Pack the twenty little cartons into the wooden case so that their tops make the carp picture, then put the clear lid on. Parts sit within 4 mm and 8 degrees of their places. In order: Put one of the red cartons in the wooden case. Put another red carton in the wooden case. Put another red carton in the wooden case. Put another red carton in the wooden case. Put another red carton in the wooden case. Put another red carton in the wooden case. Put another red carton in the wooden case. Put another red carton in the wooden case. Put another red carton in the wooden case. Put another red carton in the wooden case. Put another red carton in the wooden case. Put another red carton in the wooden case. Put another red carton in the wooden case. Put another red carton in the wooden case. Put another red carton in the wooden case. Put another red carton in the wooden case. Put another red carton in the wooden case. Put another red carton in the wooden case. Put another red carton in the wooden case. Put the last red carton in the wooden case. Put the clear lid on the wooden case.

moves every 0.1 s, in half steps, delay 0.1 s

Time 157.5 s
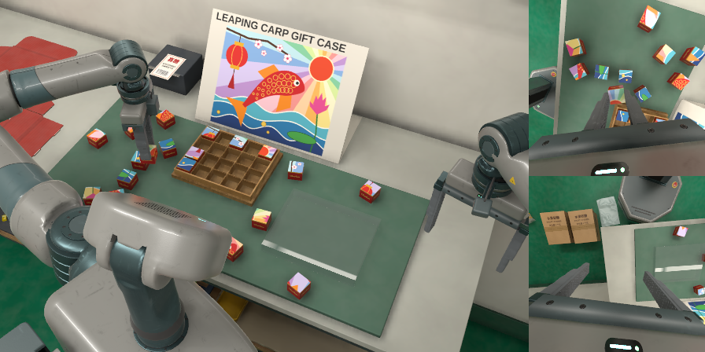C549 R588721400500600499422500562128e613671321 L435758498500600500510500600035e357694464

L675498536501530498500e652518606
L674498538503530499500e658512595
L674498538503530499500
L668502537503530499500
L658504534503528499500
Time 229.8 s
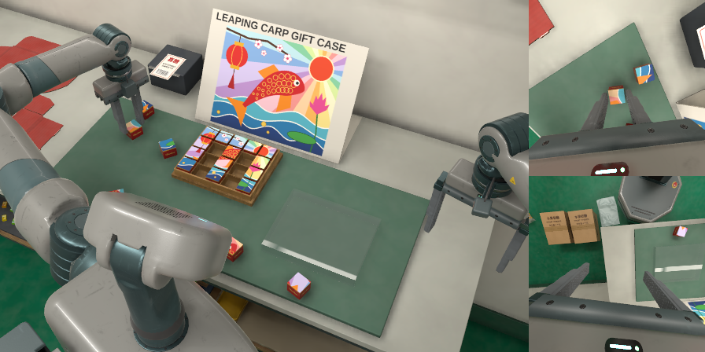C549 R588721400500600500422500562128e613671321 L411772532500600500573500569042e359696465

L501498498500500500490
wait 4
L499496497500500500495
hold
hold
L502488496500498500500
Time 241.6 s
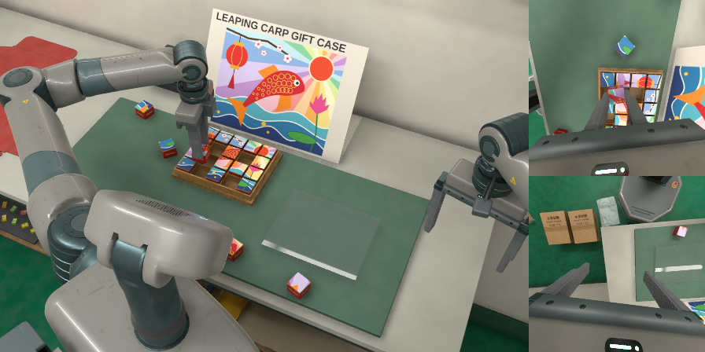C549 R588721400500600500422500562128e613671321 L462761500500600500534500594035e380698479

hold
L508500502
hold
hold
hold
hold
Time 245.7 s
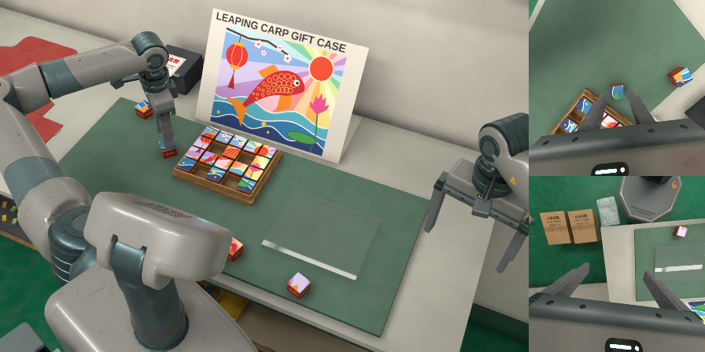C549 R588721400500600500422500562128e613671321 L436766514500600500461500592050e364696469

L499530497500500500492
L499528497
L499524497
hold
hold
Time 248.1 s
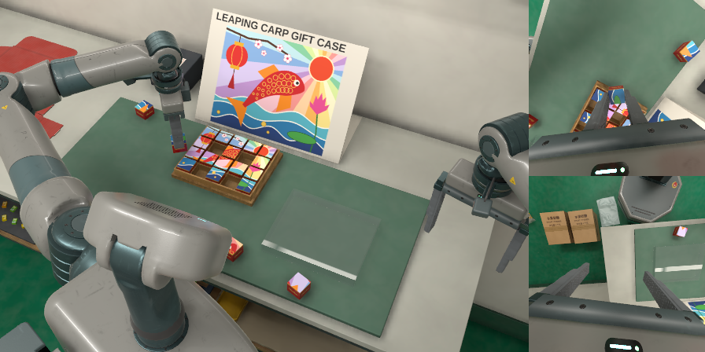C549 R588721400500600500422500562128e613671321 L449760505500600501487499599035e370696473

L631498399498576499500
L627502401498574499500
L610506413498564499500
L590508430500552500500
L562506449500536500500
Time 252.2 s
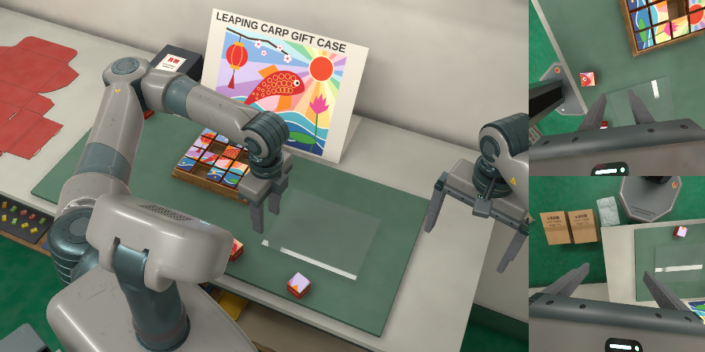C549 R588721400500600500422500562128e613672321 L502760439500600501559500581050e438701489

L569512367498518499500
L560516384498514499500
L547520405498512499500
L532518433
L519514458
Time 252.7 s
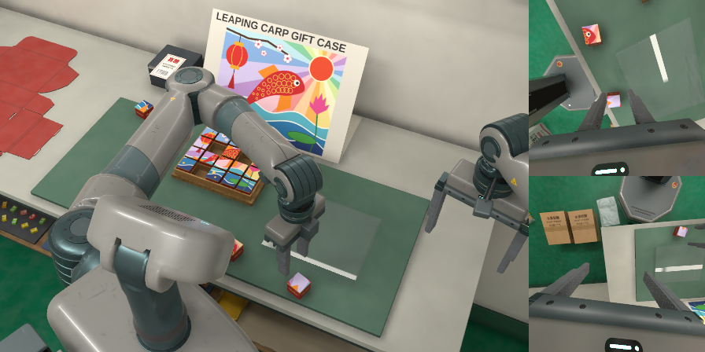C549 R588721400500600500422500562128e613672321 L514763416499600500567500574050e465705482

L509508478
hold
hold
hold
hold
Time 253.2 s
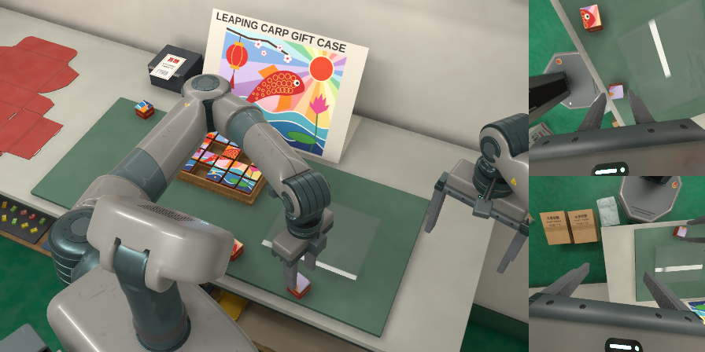C549 R588721400500600500422500562128e613672321 L516765412500600500568500574050e468706481

hold
hold
L497500501
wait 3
L496504498500502500500
L495512497500504500500
L495524497
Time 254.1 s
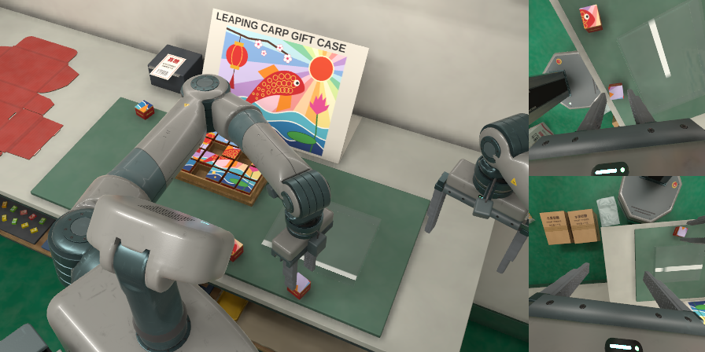C549 R588721400500600500422500562128e613672321 L516766412500600500568500573050e468706481

L496530498500502500492
L496530498
L498524499
hold
hold
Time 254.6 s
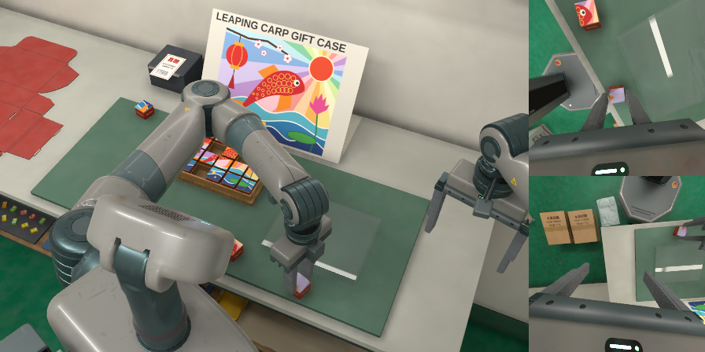C549 R588721400500600500422500562128e613672321 L516771412500600500569500572042e467710481

L498502499
L498500499501500498490
hold
hold
hold
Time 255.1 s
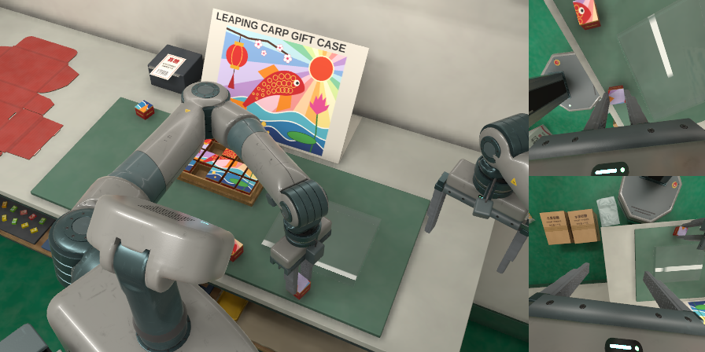C549 R588721400500600500422500562128e613672321 L516772412500600500569500572035e467711481

hold
L498498499500500500495
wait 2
L497490501500498500500
L495478506500496500500
L488462523500486500500
L477448544500476500500
L461440575500460500500
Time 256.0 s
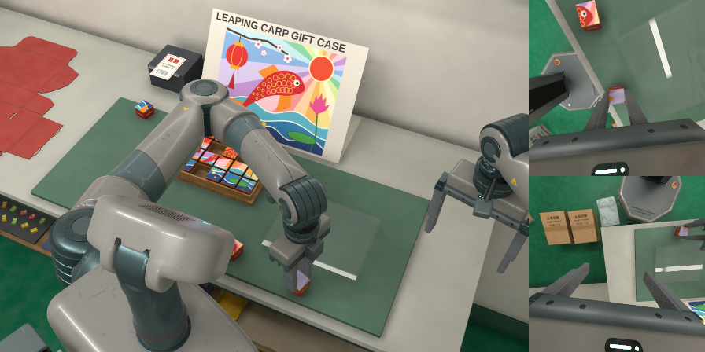C549 R588721400500600500422500562128e613672321 L515768414500600500566500575035e464707483

L448440601500444500500
L435450626500430500500
L427464642502420501500
L421478653501414503500
L421488657502412501500
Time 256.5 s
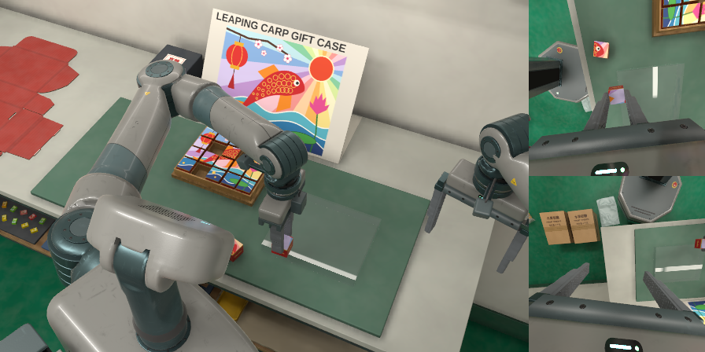C549 R588721400500600500422500562128e613672321 L504759436500600500529500596035e435701489

L420494659500412500500
L418498658502412501500
L418498658502412501500e361490482
L418498658502412501500e379486478
L420498659502412501500
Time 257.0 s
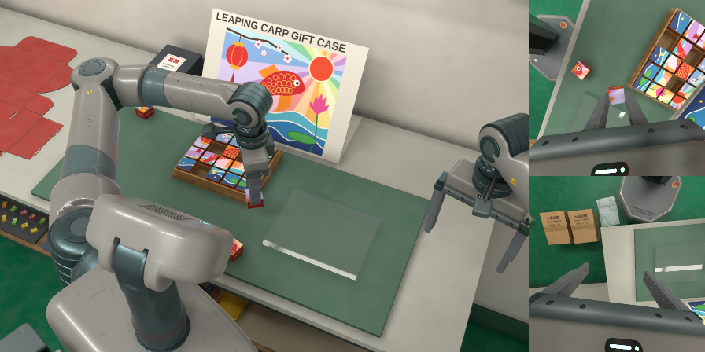C549 R588721400500600500422500562128e613672321 L489758468500600499470501595035e404699487

L420500659502412501500
L423502654502414501500
L427506645502418501500
L436512624504430500500
L449514600504444500500
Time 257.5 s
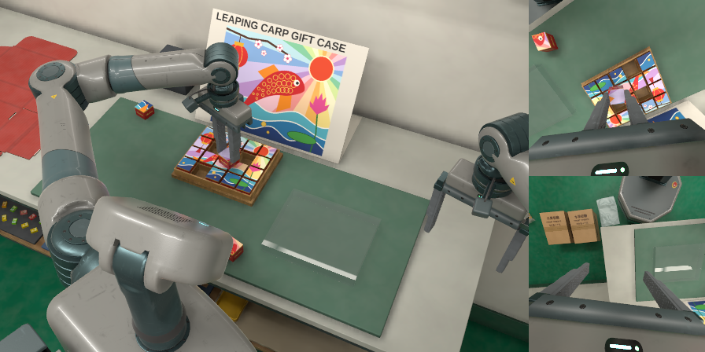C549 R588721400500600500422500562128e613672321 L474759498500600498422501563035e390699483

L464512569504462500500
L480508544502476501500
L489504521
hold
L498500499502498501500
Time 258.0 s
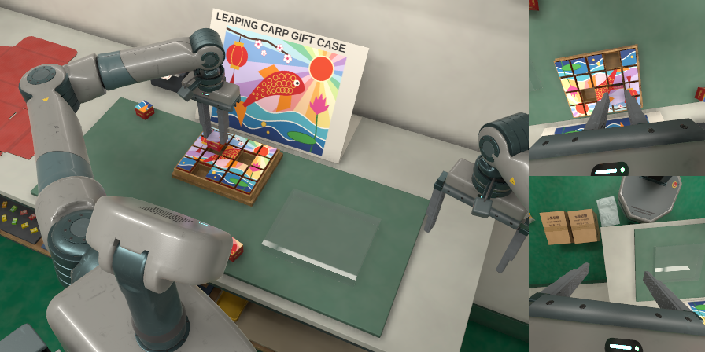C549 R588721400500600500422500562128e613672321 L468761511500600500410500544035e388700482

hold
hold
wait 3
L502496496
hold
hold
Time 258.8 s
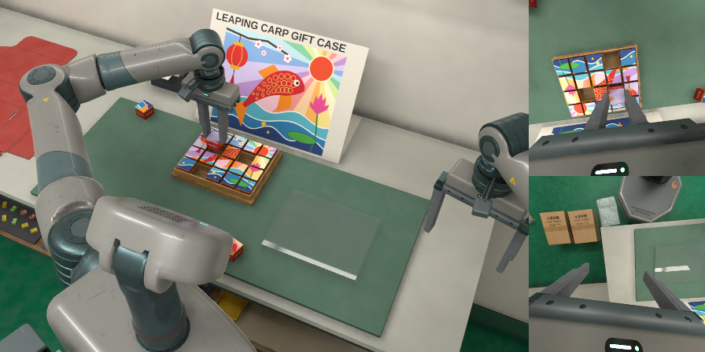C549 R588721400500600500422500562128e613672321 L468761511500600500410500543035e388700482

L502496496
hold
hold
L501504498e504492500
L501514498
L501526498500498500500
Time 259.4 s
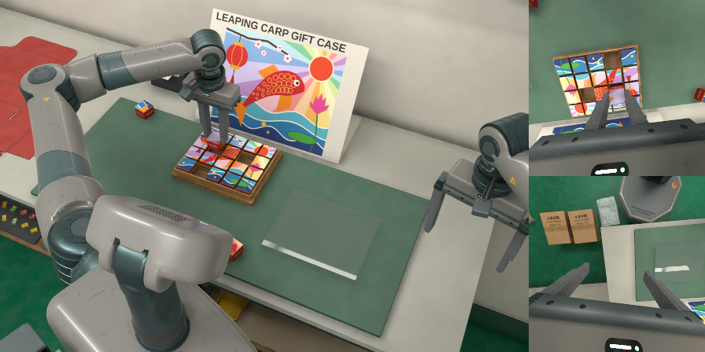C549 R588721400500600500422500562128e613671321 L468762511500600500410500543035e388699482

L499536497
L499536497
L499528497501500498514
L501516498501500498507
hold
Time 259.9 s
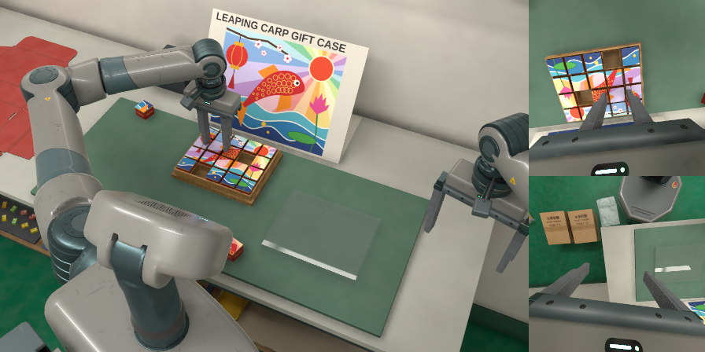C549 R588721400500600500422500562128e613671321 L468768510500600500409500543045e388701482

hold
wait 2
L499490497
L498480499500500500503
L492468503
L483460511500502500503
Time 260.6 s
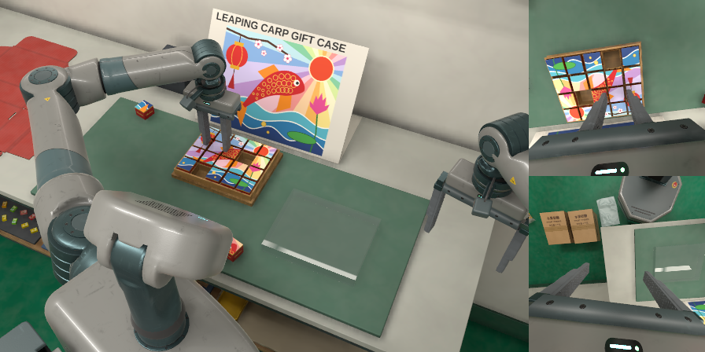C549 R588721400500600500422500562128e613671321 L468767511500600500410500543045e387700482

L462460525500506500500
L443464540500508500500
L420476560500512500500
L401486575500514500500
L386494585502514501500
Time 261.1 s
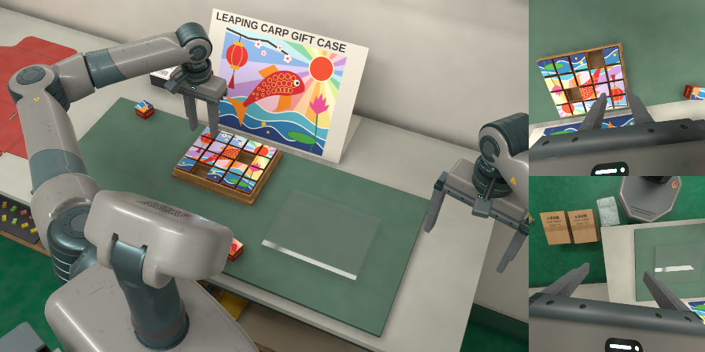C549 R588721400500600500422500562128e613671321 L457761520501600500412501548048e381698479

L378496592502516501505
L375498593502516501500
L373498594502516501497
L376504591502516501500
L383508586502514501500
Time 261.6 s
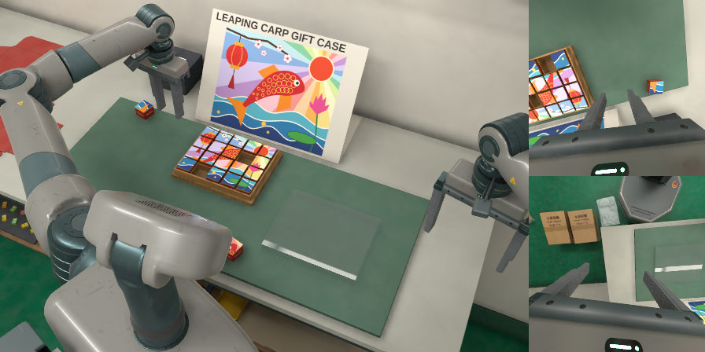C549 R588721400500600500422500562128e613671321 L433761539501600499418501557050e374697476

L399514574502514501500
L418516559
Re498502504 L443516540504508502500e511498506
L465512525
hold
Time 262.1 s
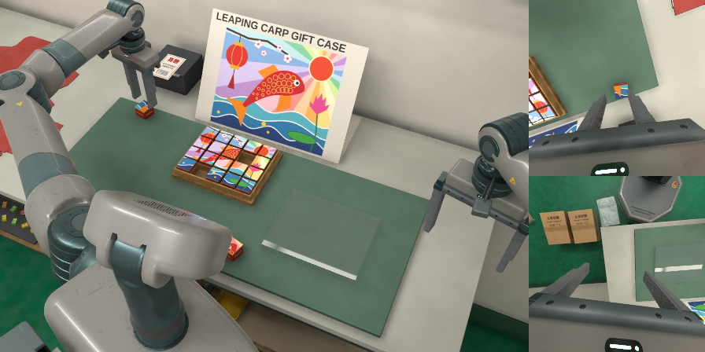C549 R588721400500600500422500562128e613671321 L417765550501600500422501563050e375698476

L491500504
hold
hold
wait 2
L502502496
L502510496500498500500
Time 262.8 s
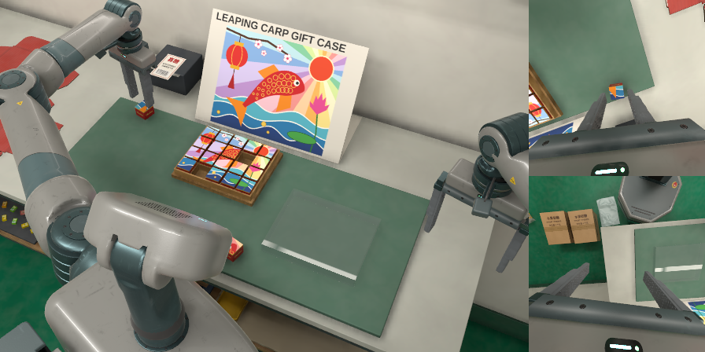C549 R588721400500600500422500562128e613671321 L416765551500600500422500563050e374697476

L501522498
L501530498500498500492
L501530498
L499522497500500500500
L499512497
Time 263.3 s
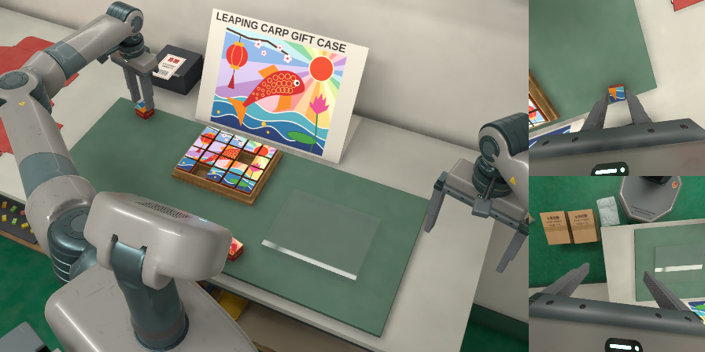C549 R588721400500600500422500562128e613671321 L416770551500600500422500562042e375699476

hold
hold
L499498497500500500490
hold
hold
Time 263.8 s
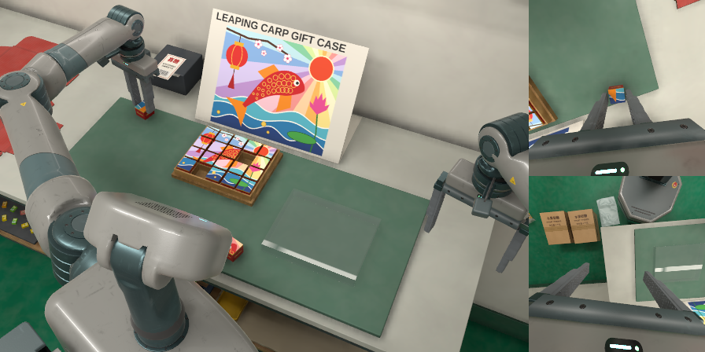C549 R588721400500600500422500562128e613671321 L416772551500600500422500562035e375699476

hold
hold
L502498496500500500495
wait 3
L500488496500502500500
L504478493500506500500
L509460482500520500500
L520448470500538500500
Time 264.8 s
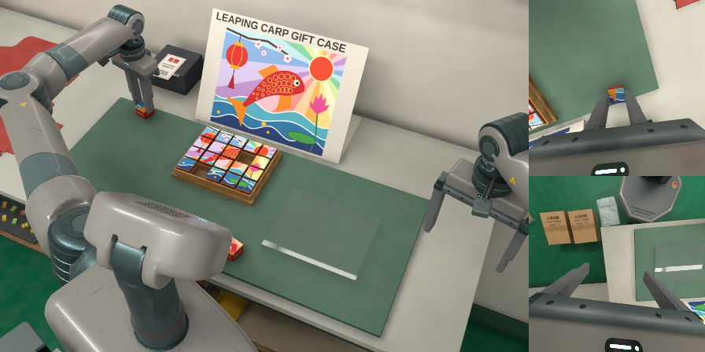C549 R588721400500600500422500562128e613671321 L417770551500600500423500564035e375698476

L534440452500564500500
L545440435500586500500
L555452420500608500500
L562464410500622500500
L567480404498632499500
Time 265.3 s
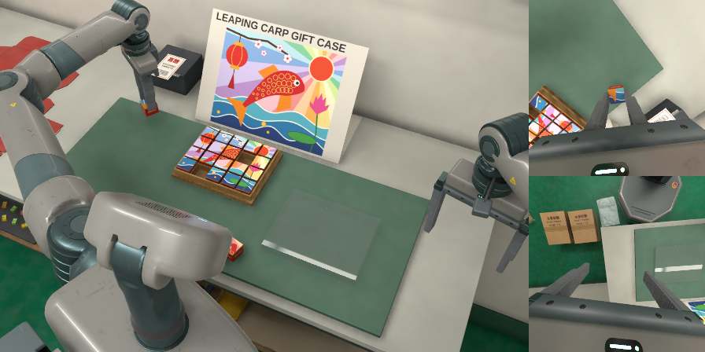C549 R588721400500600500422500562128e613671321 L424760541500600501464499593035e370696473

L569490401497636501500
L572494400498638499500
L572496400498638499500
L570498399498636499500e504498505
L570498399498636499500e511496510
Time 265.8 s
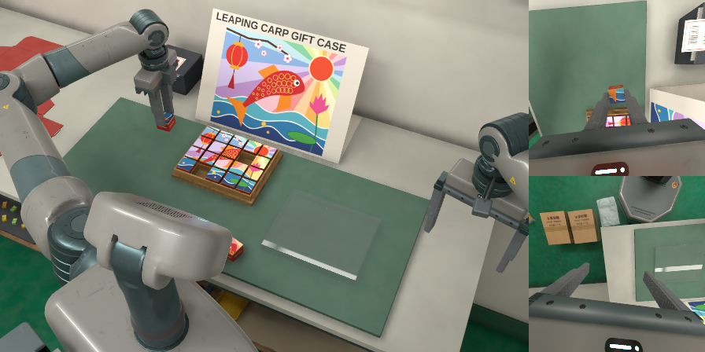C549 R588721400500600500422500562128e613671321 L438758522500600501553500585035e368696472

L570498399500636500500
L572500400500636500500
L568502403500634500500
L566506408498626499500
L555508420498608499500
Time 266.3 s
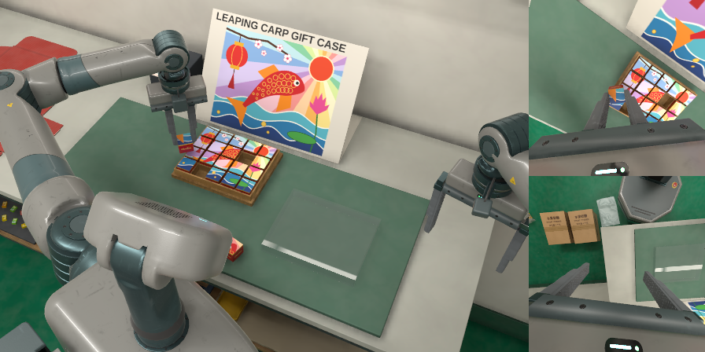C549 R588721400500600500422500562128e613671321 L452759503500600501600500508035e372697474

L545510435498588499500
L530508455498562499500
L520506470500538500500
L511504483500520500500
hold
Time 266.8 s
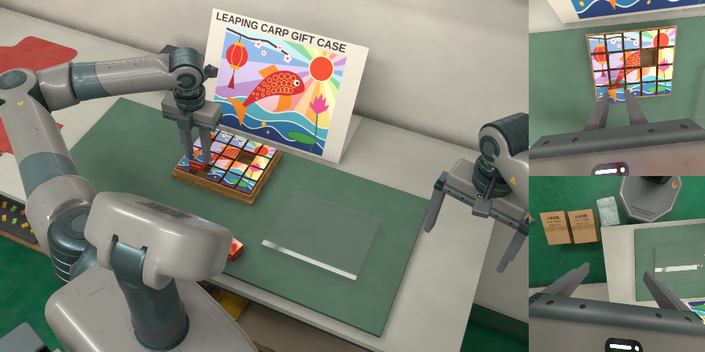C549 R588721400500600500422500562128e613671321 L459761492500600500591500459035e376698476

hold
hold
hold
L499504497
L499514497500498500500
L497526496
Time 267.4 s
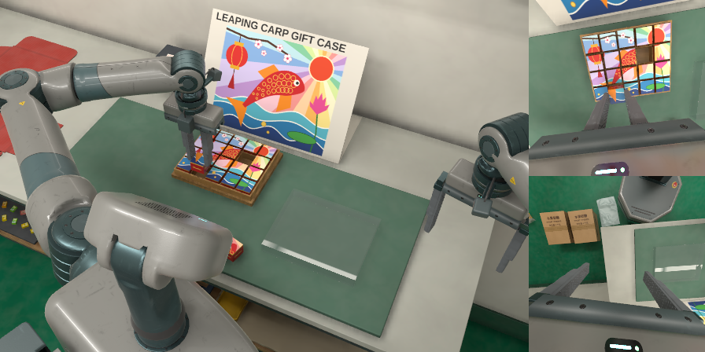C549 R588721400500600500422500562128e613671321 L460762492500600500590500457035e376698477

L499536497
L500534496
L500528496500500500514
L499516497500500500507
hold
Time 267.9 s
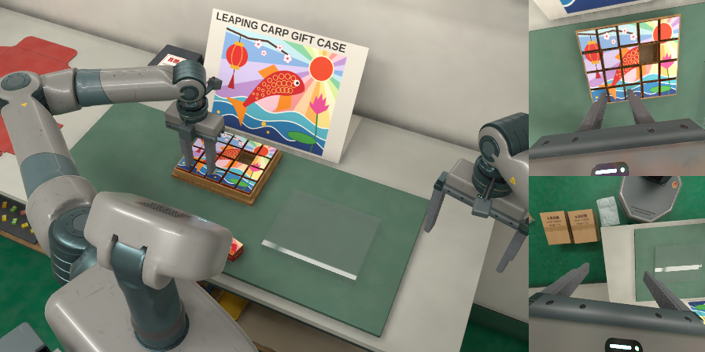C549 R588721400500600500422500562128e613671321 L459768492500600500591500458043e376700476

hold
hold
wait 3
L501486498
L499472497
L501448498e504482505
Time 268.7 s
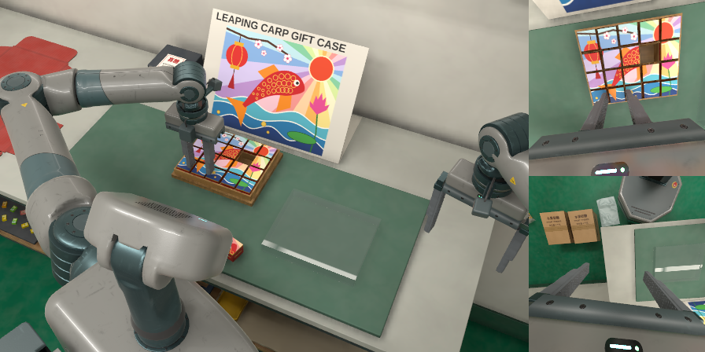C549 R588721400500600500422500562128e613671321 L459767492500600500591500458042e375699476

L500430496
L500430496
L500442496
L499462497
hold
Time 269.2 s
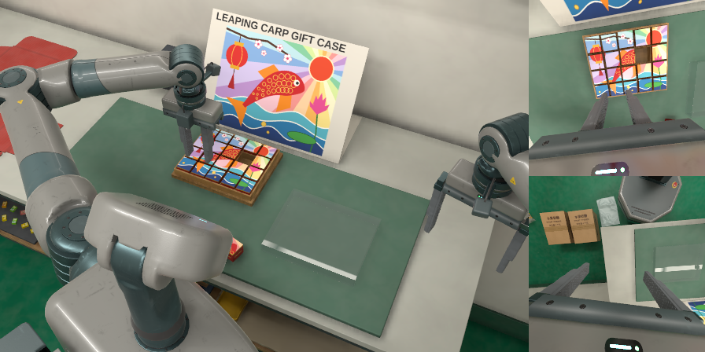C549 R588721400500600500422500562128e613671321 L459756492500600500591500458042e376696477

hold
hold
hold
hold
B499503505
B497511519
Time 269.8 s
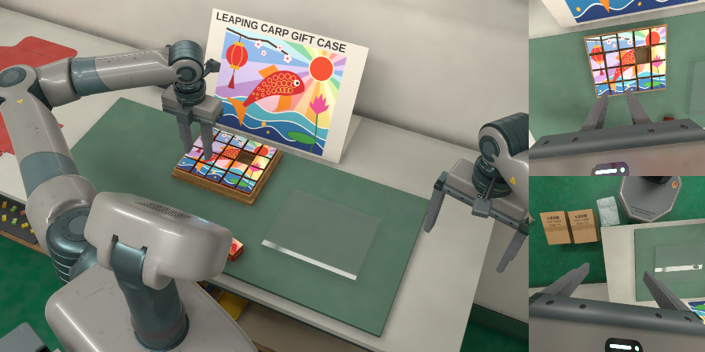C549 R588721400500600500422500562128e613671322 L459755492500600500591500458042e375696477

B494522536
B492529548
B492530549
B493524541
B496514524
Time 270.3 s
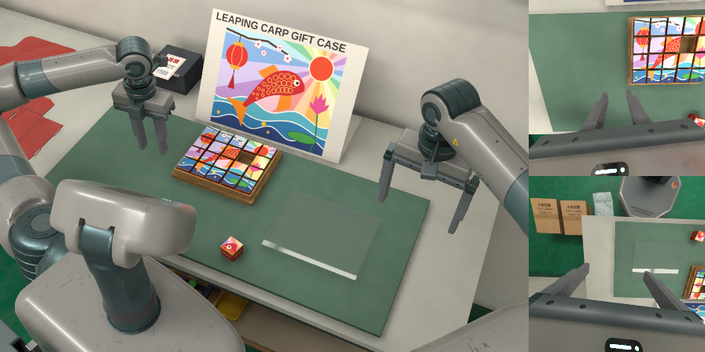C549 R563721425500600499413501550128e599671352 L423756497500600499596499471042e340696468

hold
hold
hold
hold
hold
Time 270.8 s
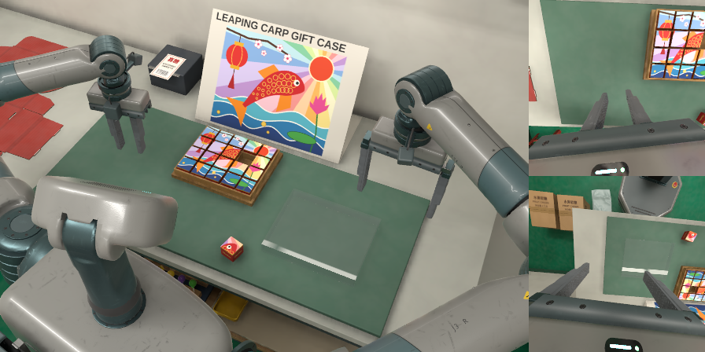C549 R561722428499600500412500548128e599671355 L419755496500600500596500474042e338696467

hold
hold
hold
L510498489500496500503
R499498497 L517498480500490500506
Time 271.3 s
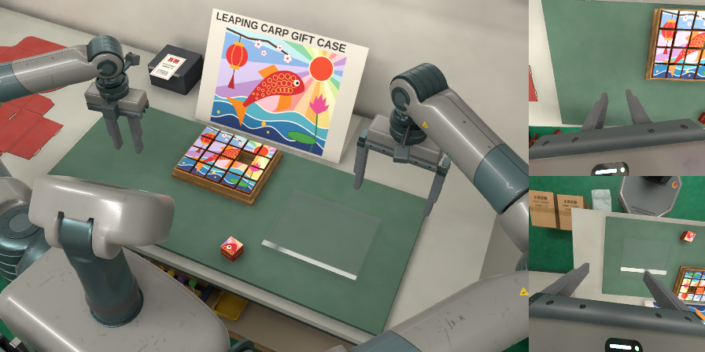C549 R560721428500600500412500548128e598671355 L418755497500600500597500474043e338696468

L535498462500480500500
L557498442500470500500
L582502419500458500500
L604504398500448500500
L618508385500442500500e607510564
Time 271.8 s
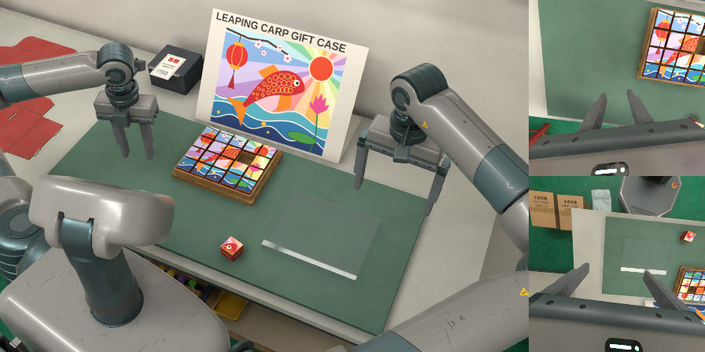C549 R560721428500600500412500548128e598671355 L427756487500600500600500492048e346697473

L624508377500436500505e624508569
L625510376500434500500
L626510374498434499500
L626512374498434499497
L626514374498434499500
